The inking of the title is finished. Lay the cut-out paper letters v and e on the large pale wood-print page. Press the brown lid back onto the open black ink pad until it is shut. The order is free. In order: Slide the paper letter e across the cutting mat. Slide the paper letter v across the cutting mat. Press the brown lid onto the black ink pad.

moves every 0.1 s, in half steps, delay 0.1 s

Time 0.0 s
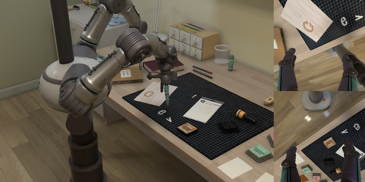C529 R522669541500600500494500600083t500450596i508549597m492549597e494601500 L499670623500600500506500400083t500550596i508451597m492451597e475589591

hold
L502508496500494500500
L508520487500486500500
L515538476503472501500
L523558466503458501500
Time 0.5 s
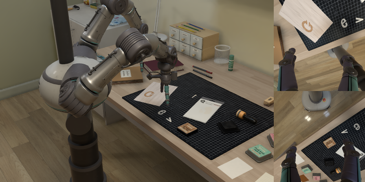C529 R522669541500600500494500600083t500450596i508549597m492549597e494601500 L501675620500600501517501402083t500550596i508451597m492451597e479591589

L528570459503450501500
L530574455504444502500
L532578454504444502500
L532580454503444501500
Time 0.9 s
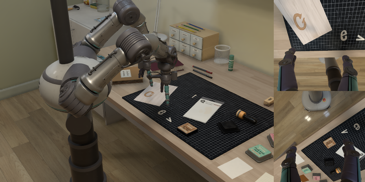C529 R522669541500600500494500600083t500450596i508549597m492549597e494601500 L508691611498600503555504416083t500550596i508451597m492451597e491602584

L529578457503444501500
L526576463504446502500
L520564469501456502500
L513546479500470500500
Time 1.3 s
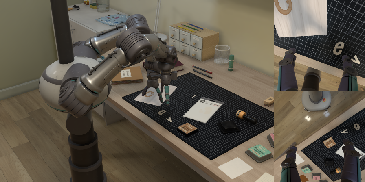C529 R522669541500600500494500600083t500450596i508549597m492549597e494601500 L513708602495600503582506444083t500550596i508451597m492451597e499617578

L507526488500482500500
hold
hold
hold
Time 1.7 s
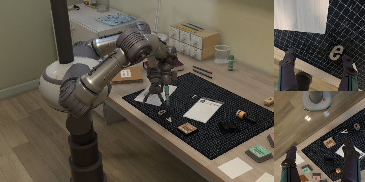C529 R522669541500600500494500600083t500450596i508549597m492549597e494601500 L514711601495600503587506451083t500550596i508451597m492451597e500620577

hold
hold
L501498502
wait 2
L497500499
L497512499
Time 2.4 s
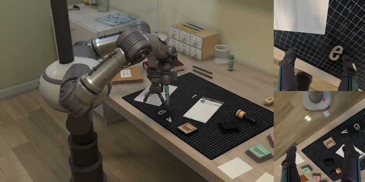C529 R522669541500600500494500600083t500450596i508549597m492549597e494601500 L514711601495600503587506450083t500550596i508451597m492451597e500620577

L498522497
L498522497
L499518498
L500512500
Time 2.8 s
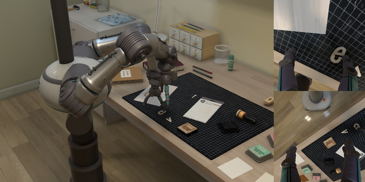C529 R522669541500600500494500600083t500450596i508549597m492549597e494601500 L514715601495600503587506450083t500550596i508451597m492451597e501623578

L498508501
L500504500
L501502502
L501502509
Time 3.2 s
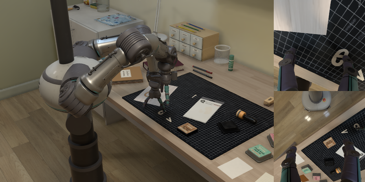C529 R522669541500600500494500600083t500450596i508549597m492549597e494601500 L514717601495600503587506450083t500550596i508451597m492451597e501624579

L501502516
L505502525
L508500533501500502500t500498501
L511500541t500497501
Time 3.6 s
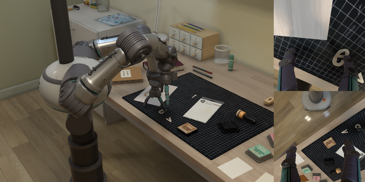C529 R522669541500600500494500600083t500450596i508549597m492549597e494601500 L515717605495600503587506450083t500552595i508451597m492451597e502626581

L512500547
L512502547t500496502
L509502545
L504502538500500500500
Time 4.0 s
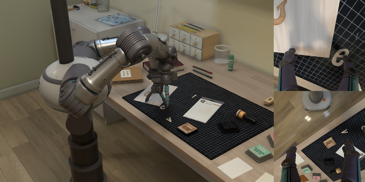C529 R522669541500600500494500600083t500450596i508549597m492549597e494601500 L517717614495600503586506450083t500551595i508451597m492451597e502629587

L500502532499500498500t500496502
L492502524499500496500
L490504517499500496500t500495502
L491502508499500498500
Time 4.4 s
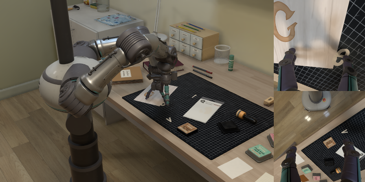C529 R522669541500600500494500600083t500450596i508549597m492549597e494601500 L517717621497600502586503450083t500551596i508451597m492451597e501629593

L495502503
L498504501498500497500
L498506501497500495500t500495502
hold
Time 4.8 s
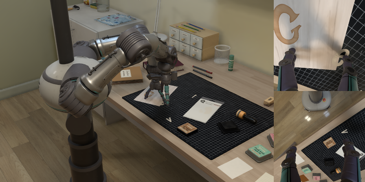C529 R522669541500600500494500600083t500450596i508549597m492549597e494601500 L516717622500600500586500450083t500551596i508450597m492450597e500628595

hold
L496504501499500498500t500496500i500502500m500502500
L492504503t500494500i500506500m500506500
L492504506t500492500i500509500m500509500
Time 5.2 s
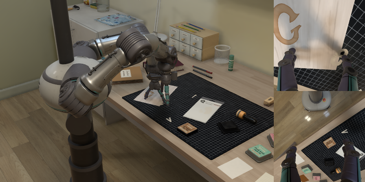C529 R522669541500600500494500600083t500450596i508549597m492549597e494601500 L516717622501600500586499450083t500547596i508452596m492452597e500628596

L493504504t500490500i500511500m500511500
L494504502t500495500i500506500m500506500
L494504502i500507501m500507501
L494504502t500496501
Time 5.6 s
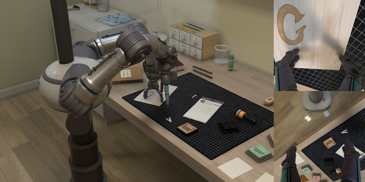C529 R522669541500600500494500600083t500450596i508549597m492549597e494601500 L514717623501600500586499450073t500543595i508459596m492458596e499627597

L494504502
Lt500496501
Lt500496500
Lt500496500
Lt500495501i500506501m500506501
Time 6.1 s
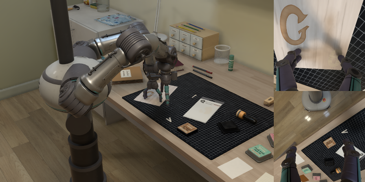C529 R522669541500600500494500600083t500450596i508549597m492549597e494601500 L514717623500600500586500449067t500540596i508461596m492461596e499627597

Lt500490501i500511501m500511501
L499502498t500487501i500513501m500513501
L499486496t500493502i500507502m500507502
L503468486t500507502i500494502m500494502
L508460454501498502500t500518499i500482500m500483500
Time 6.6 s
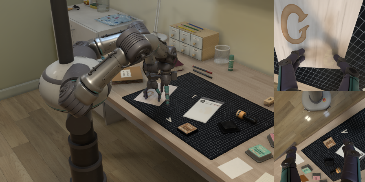C529 R522669541500600500494500600083t500450596i508549597m492549597e494601500 L513715622501600500586499450051t500532598i508469598m492469598e499624596

L512462417502498503500t500516498m500484499
L515474396503500505500i500491498m500490498
L515488386503500505500
L515500386503500505500
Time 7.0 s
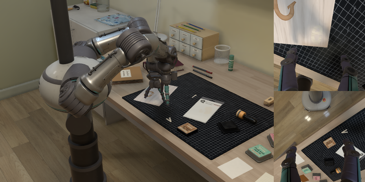C529 R522669541500600500494500600083t500450596i508549597m492549597e494601500 L516708604498600502587503450083t500549596i508452597m492452597e500618577

L513506395501500504500e492506421
L510512418501500504500e493506454
L508514447e496506476
L502508474
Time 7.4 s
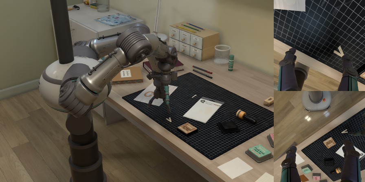C529 R522669541500600500494500600083t500450596i508549597m492549597e494601500 L519710584495600503586506450083t500550596i508451597m492451597e498620565

hold
L500500500
hold
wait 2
L499512498
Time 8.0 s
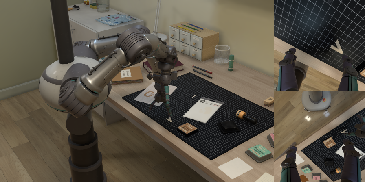C529 R522669541500600500494500600083t500450596i508549597m492549597e494601500 L519711582495600503586506450083t500550596i508451597m492451597e498620564

L499524498e507514514
L499524498e508512519
L499516498e506510513
L497512499e504508507
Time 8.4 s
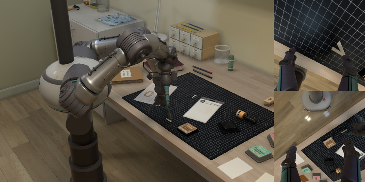C529 R522669541500600500494500600083t500450596i508549597m492549597e494601500 L519715581495600503587506450083t500550596i508451597m492451597e500623567

L498510501e503506508
hold
L501502502
L501502509
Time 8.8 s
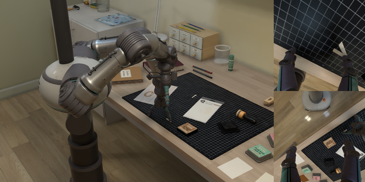C529 R522669541500600500494500600083t500450596i508549597m492549597e494601500 L519716582495600503587506450083t500550596i508451597m492451597e500623568

L501502516
L502502528501504502500
L502500539501508502500
L506500549501516502500
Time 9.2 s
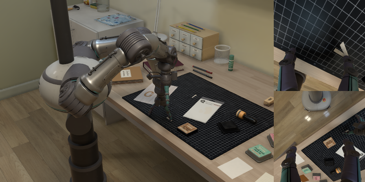C529 R522669541500600500494500600083t500450596i508549597m492549597e494601500 L519717586495600503585506448083t500552595i508451597m492451597e501624573

L508502555500522500500t500497501
L510502558500526500500
L511500560500528500500t500496502
L512500562501530502500
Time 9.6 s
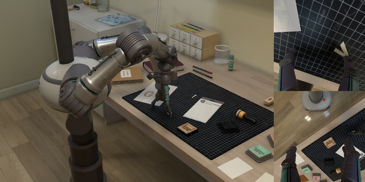C529 R522669541500600500494500600083t500450596i508549597m492549597e494601500 L522717598496600504575506434083t500552595i508451597m492451597e502625582

L512500562501530502500t500496502
L513500559502530499500
L514502556502528499500t500495502
L511502555500522500500
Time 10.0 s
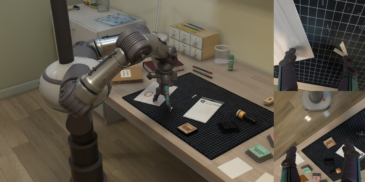C529 R522669541500600500494500600083t500450596i508549597m492549597e494601500 L524716611497600505558506419083t500551596i508451597m492451597e501628591

L508500555501516502500t500495502
L507500553501510502500t500495502
L505502550t500495502
L501502548502502499500
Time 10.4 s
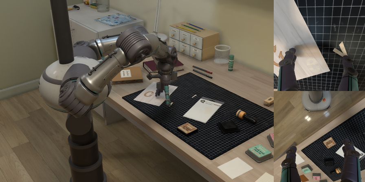C529 R522669541500600500494500600083t500450596i508549597m492549597e494601500 L526716623497600505549506413083t500551596i508451597m492451597e499632599

L499502544
L499502537500500500500t500494502
L498502530497498499500
L496504522496498498500
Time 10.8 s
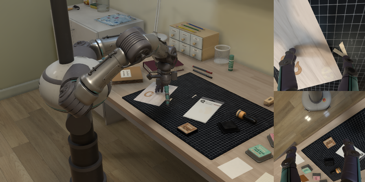C529 R522669541500600500494500600083t500450596i508549597m492549597e494601500 L526716631497600505548505413083t500550596i508451597m492451597e497635604

L496504515496498498500
L497506509495500496500t500495502
L499506503495500496500
L500504500496498498500
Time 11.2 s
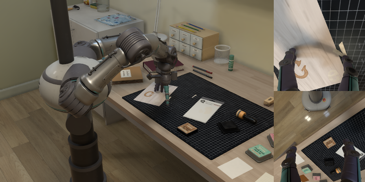C529 R522669541500600500494500600083t500450596i508549597m492549597e494601500 L525717635500600501549501413083t500550596i508451597m492451597e496635608

hold
hold
Lt500497501
L498504501t500497500i500503500m500504500
L497504502t500494499i500507500m500507500
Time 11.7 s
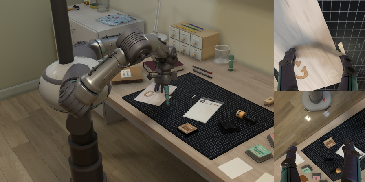C529 R522669541500600500494500600083t500450596i508549597m492549597e494601500 L525717635500600500549500413083t500548597i508451597m492451597e495636608

L495504503t500491499i500510500m500510500
L497502502t500488500i500512500m500513501
L497502502t500494501i500504501m500505501
L498502504t500491502i500508502m500508502
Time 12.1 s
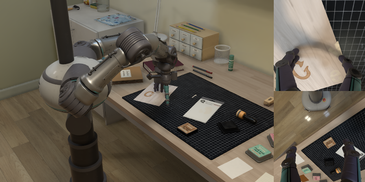C529 R522669541500600500494500600083t500450596i508549597m492549597e494601500 L524717636501600500549500413070t500541596i508459596m492459596e495635609

L498502504t500485502i500512502m500512502
L496504505t500502500i500501500m500501500
L498504504t500501499i500503499m500503499
L498504504i500499500m500499500
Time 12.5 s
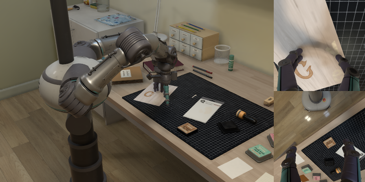C529 R522669541500600500494500600083t500450596i508549597m492549597e494601500 L524717637500600500549500413063t500539597i508464597m492464597e494635610

Lt500493500i500505500m500505500
Lt500485500i500510500m500510500
L499504498497500499500t500483500i500512500m500512500
Lt500501500i500499500m500499500
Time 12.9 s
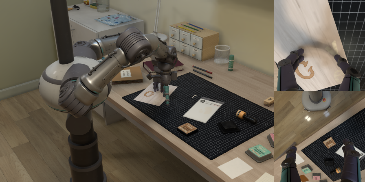C529 R522669541500600500494500600083t500450596i508549597m492549597e494601500 L523717638500600500549499413050t500530596i508468597m492469597e494636610

L501504497
Lt500509499i500496500m500495500
R497498492 L501496494t500509499i500494500m500493500
R491498480 L501478494501500497500t500507499i500490499m500489499
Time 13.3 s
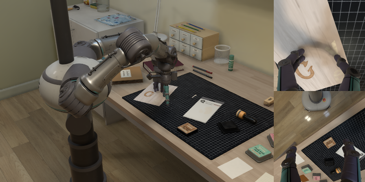C529 R521668541500600500494500600083t500450596i508549597m492549597e494601499 L523716638500600499549499413060t500537596i508465597m492466597e494635610

R484500458 L507464474506500491500t500508500i500490499m500489499
R477500434 L513462441514498481500t500509500i500490500m500490500
R473500417 L521470416518498473500t500508501i500491500m500492500
R469500410 L523482402519500471500t500506500
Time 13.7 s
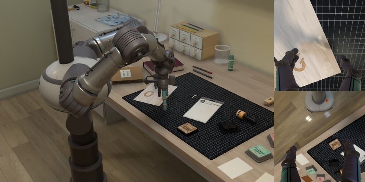C529 R517669527500600500494500600083t500450596i508549597m492549597e491596489 L527709627513599508549501413083t500547596i508453596m492453597e496622603

R467500409 L523490395520500469500i500498500
R469498410 L525494394522500471500
R470498412 L525496394522500471500
R471500414 L523498395520500469500
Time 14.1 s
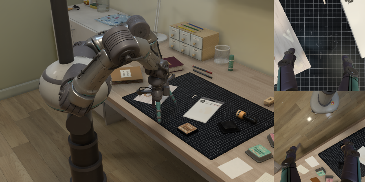C529 R510668508500600500494500600083t500450596i508549597m492549597e483591473 L533708604534591524550504413083t500550596i508450596m492451596e499617585

R475500427 L524498397520500469500
R481500450 L526500396520500469500
R489500469 L527502393520502469500e487532398
L527502393522502471500e491536436
